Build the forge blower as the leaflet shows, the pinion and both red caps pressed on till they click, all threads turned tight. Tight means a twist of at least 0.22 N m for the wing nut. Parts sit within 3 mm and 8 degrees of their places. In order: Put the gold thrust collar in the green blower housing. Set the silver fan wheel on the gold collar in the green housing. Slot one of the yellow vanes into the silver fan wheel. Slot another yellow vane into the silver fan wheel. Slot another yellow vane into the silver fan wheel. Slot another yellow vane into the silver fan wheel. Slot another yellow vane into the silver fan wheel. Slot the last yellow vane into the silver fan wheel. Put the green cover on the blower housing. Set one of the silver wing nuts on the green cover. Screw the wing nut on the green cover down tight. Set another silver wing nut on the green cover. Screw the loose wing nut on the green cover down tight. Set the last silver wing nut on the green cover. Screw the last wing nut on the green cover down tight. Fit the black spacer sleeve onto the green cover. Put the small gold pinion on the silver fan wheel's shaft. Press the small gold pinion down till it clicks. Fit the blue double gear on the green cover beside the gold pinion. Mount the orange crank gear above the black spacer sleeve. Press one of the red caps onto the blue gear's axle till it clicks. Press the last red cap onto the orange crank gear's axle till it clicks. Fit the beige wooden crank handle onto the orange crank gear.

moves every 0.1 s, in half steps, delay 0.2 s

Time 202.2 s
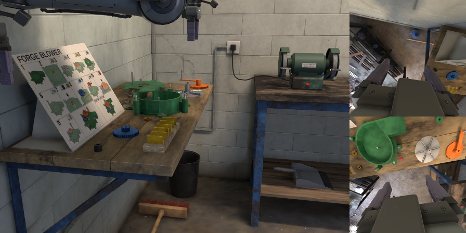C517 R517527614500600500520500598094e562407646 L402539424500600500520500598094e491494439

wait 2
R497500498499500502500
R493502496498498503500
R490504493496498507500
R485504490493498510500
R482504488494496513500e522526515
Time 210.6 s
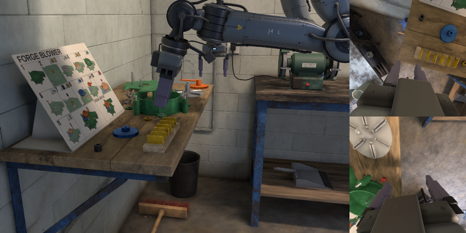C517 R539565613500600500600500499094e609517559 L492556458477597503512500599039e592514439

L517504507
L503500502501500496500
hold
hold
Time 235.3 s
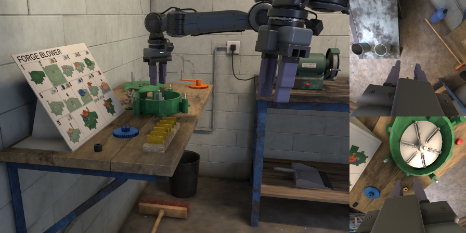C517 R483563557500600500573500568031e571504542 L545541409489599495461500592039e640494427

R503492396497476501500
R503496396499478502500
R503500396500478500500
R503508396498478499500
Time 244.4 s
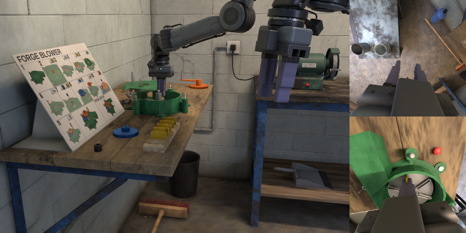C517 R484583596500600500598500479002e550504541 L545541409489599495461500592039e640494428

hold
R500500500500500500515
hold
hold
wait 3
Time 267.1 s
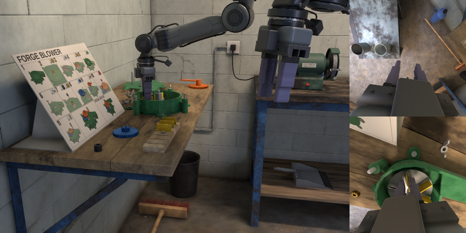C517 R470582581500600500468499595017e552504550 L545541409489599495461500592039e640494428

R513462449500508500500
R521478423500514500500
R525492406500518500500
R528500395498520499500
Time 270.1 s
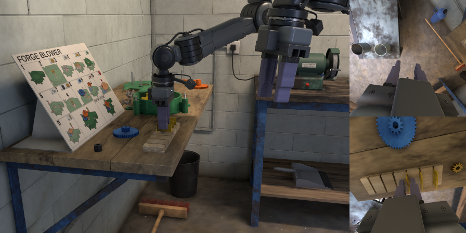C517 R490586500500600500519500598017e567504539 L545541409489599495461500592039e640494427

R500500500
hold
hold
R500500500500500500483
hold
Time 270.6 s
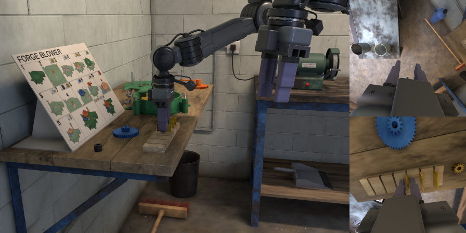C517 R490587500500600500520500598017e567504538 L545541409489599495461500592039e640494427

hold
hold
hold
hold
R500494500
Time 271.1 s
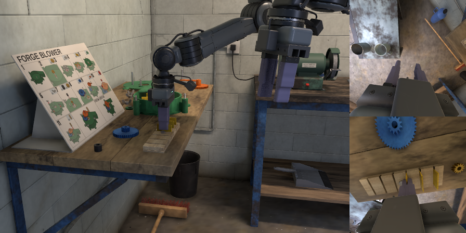C517 R490587500500600500520500598002e567504538 L545541409489599495461500592039e640494428

R500488500
R500476507500504500500
R497462519500512500500
R495450540500524500500
R490444558500536500500
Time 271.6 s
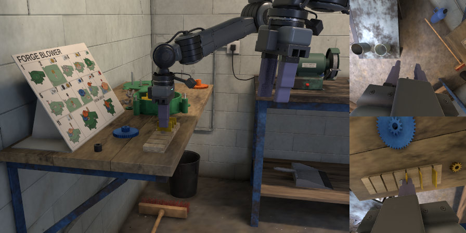C517 R490584501500600499521501598002e568504539 L545541408489599495461500592039e640494428

R488446574501546498500
R487450588501554498500
R486460595500558500500
R486474599502562501500
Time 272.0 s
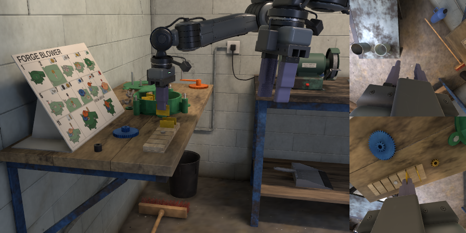C517 R488572513500600499545501589002e571504544 L545541409489599495461500592039e640494428

R485486601502564501500
R482494604501566498500
R481500606501566498500
R481500606502566501500
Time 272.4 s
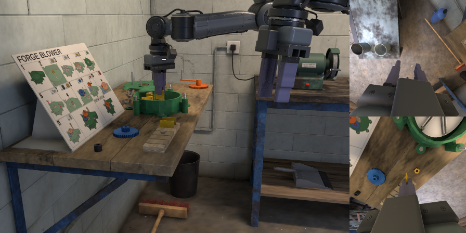C517 R485566534499600500581501559002e573504545 L545541409489599495461500592039e640494428

R485502604502566501500
R486506599500562500500
R485514586500552500500
R488528564503540499500
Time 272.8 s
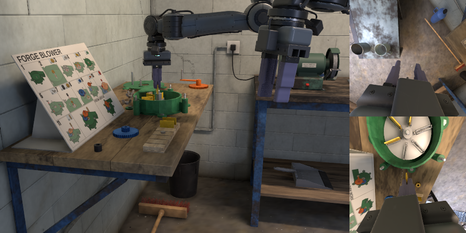C517 R482566558500600500599500512002e567504542 L545541409489599495461500592039e640494428

R493542539503524499500
R496552517502510501500
R499548504
R501534498500500500500e493500486
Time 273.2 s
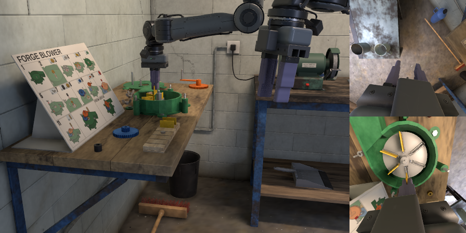C517 R479572572500600500598500481002e558504539 L545541409489599495461500592039e640494428

R500518500
hold
hold
hold
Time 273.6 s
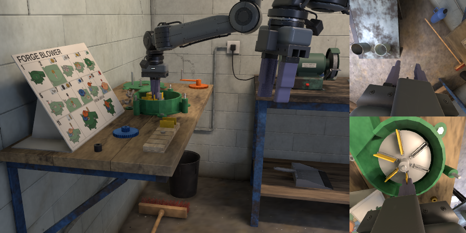C517 R479580573500600500598500480002e555504535 L545541409489599495461500592039e640494427

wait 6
R500502500
R501504498
R501506498
R502508501500498500500
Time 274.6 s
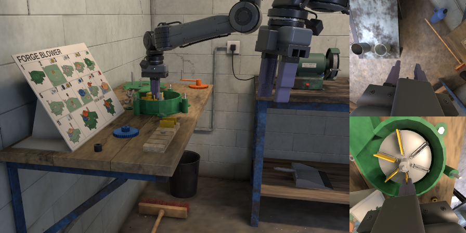C517 R479580573500600500598500480002e555504534 L545541409489599495461500592039e640494427

R502508501
R500508500
R498510499
R500510500
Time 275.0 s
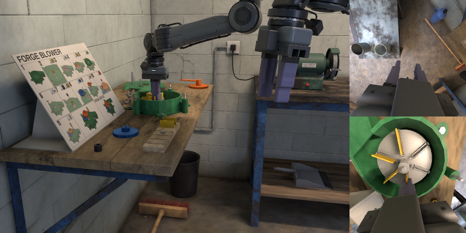C517 R480581573500600500598500481002e555504534 L545541409489599495461500592039e640494427

R501508498
R500506500
R500504500
R500502500
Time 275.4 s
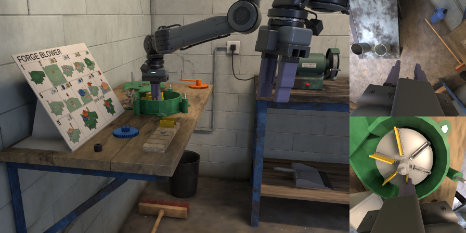C517 R480583573500600500598500481002e554504533 L545541409489599495461500592039e640494427

hold
hold
hold
R500502500500500500515
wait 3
R500500500
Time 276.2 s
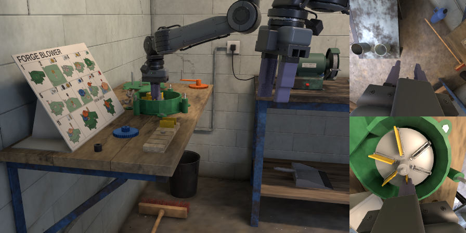C517 R479584573500600500598500481002e554504533 L545541409489599495461500592039e640494427

hold
R500496500
R500488500
R501476498501498498500
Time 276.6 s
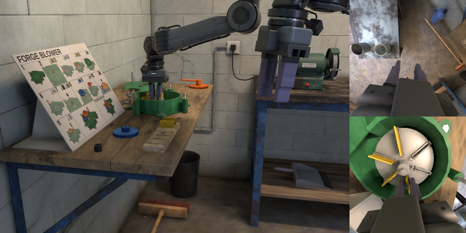C517 R480584573500600500598500481017e554504533 L545541409489599495461500592039e640494427

R501462496501496498500
R503456481500486500500
R507460461500472500500
R514474437500456500500
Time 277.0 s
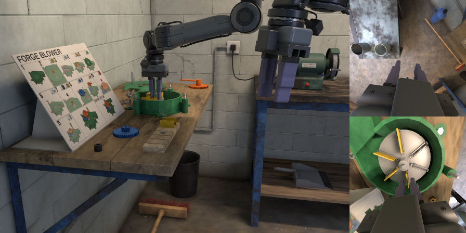C517 R480578572500600501599500484017e556504535 L545541409489599495461500592039e640494427

R518486416498442499500
R520496403498432499500
R520500400500428500500
R520502400500428500500
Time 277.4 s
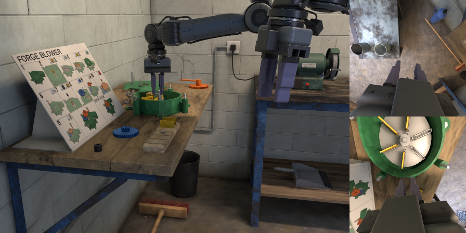C517 R483572556500600501598500521017e566504538 L545541409489599495461500592039e640494427

R520502400498428499500
R520506400498428499500
R520512400498428499500
R521518405498432499500
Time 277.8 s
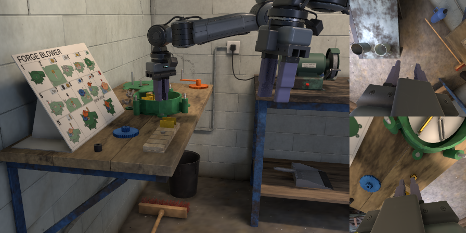C517 R487573534500600501572499569017e574504542 L545541409489599495461500592039e640494427

R518520413497438501500
R513518431499452502500
R509514455500468500500
R502508475498482499500
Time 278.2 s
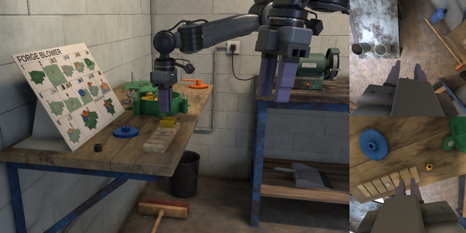C517 R491577514500600501530499595017e574504544 L545541409489599495461500592039e640494427

hold
hold
R500498500500500500500
hold
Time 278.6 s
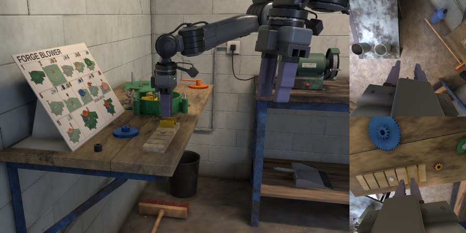C517 R492578509500600500519500598017e572504544 L545541409489599495461500592039e640494427

R500500500
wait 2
R500508500
R498520499499502502500
R498532499
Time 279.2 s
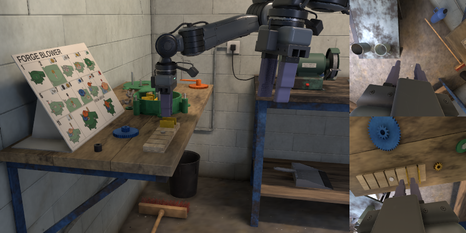C517 R492578509500600500519500598017e572504544 L545541409489599495461500592039e640494427

R500538500500502500500
R499528502
R500516500
R500508500
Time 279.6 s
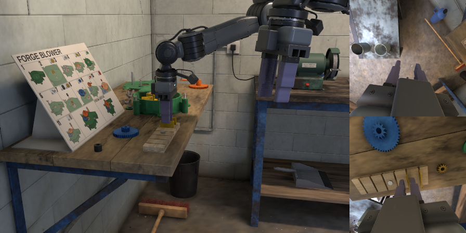C517 R492585509500600500520500598017e572504542 L545541409489599495461500592039e640494427

hold
hold
R499498502500500500483
hold
R500500500
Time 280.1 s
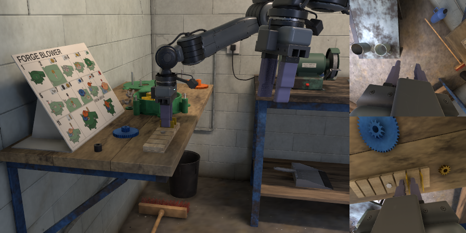C517 R492587509500600500521500598017e571504541 L545541409489599495461500592039e640494427

hold
hold
hold
hold
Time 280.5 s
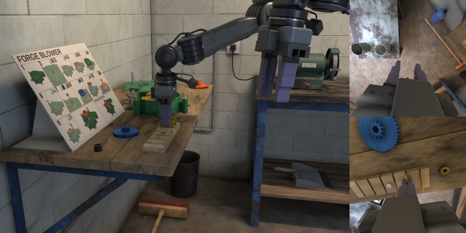C517 R492587509500600500521500598002e571504541 L545541409489599495461500592039e640494427

R500492500
R500482500
R501468503
R500452507500502500500
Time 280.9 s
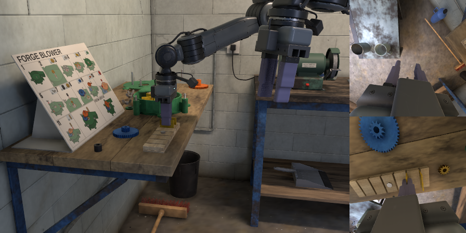C517 R492585509500600500521500598002e572504541 L545541409489599495461500592039e640494427

R500436517500504500500
R499424530500506500500
R499424548500510500500
R498432559500514500500
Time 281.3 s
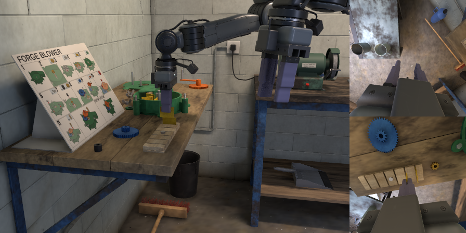C517 R492574512500600500523500597002e573504545 L545541409489599495461500592039e640494428

R498450574500516500500
R498468585501518498500
R497486597501522498500
R497496604502524501500
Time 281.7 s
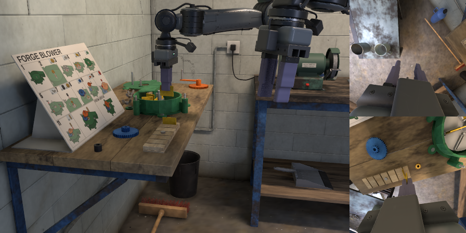C517 R491560526499600500533501594002e578503549 L545541409489599495461500592039e640494428

R499500605502522501500
R497502604502522501500
R495510600500522500500
R496520594500520500500
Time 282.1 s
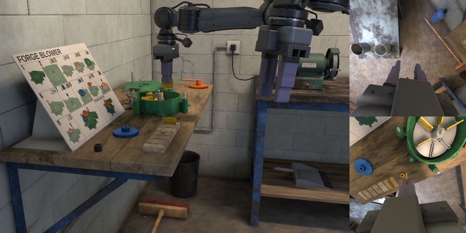C517 R491559549500600500548500587002e581502545 L546541409489599495461500592039e640494428

R497538583503518499500
R497558568503516499500
R496568553502512501500
R497570539502508501500
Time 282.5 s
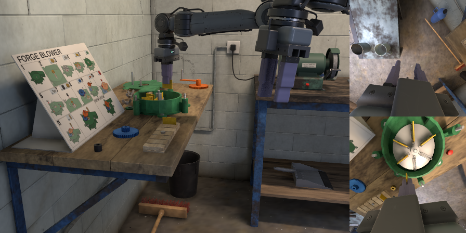C517 R491566569500600500561500579002e576503538 L545541409489599495461500592039e640494427

R499554526500506500500
R499534516
R497516508
hold
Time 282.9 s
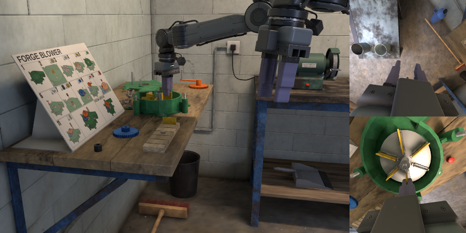C517 R491578576500600500566500575002e568504534 L545541409489599495461500592039e640494427

hold
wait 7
R500504500
R500508500
R501508498
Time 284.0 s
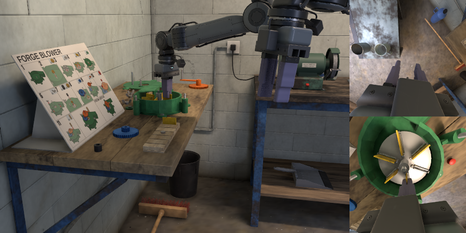C517 R490580577500600500566500575002e567504534 L545541409489599495461500592039e640494427

R501508498
R500508500
R500508500
R500508500
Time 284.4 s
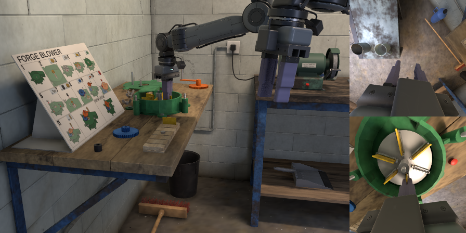C517 R491582577500600500566500575002e567504534 L545541409489599495461500592039e640494427

R500510500503502499500
R500508500
R500504500
hold
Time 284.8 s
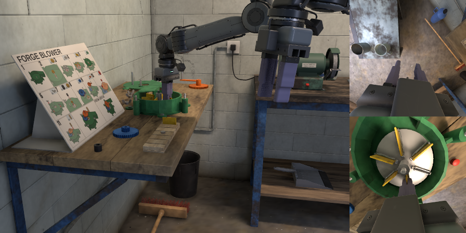C517 R490584577500600501566500575002e566504534 L545541409489599495461500592039e640494427

hold
hold
R500502500499500502515
hold
R500502500500500500500
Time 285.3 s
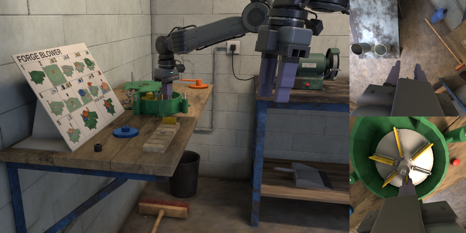C517 R491584577500600501566499575002e566504534 L545541409489599495461500592039e640494427

hold
hold
hold
R500494500
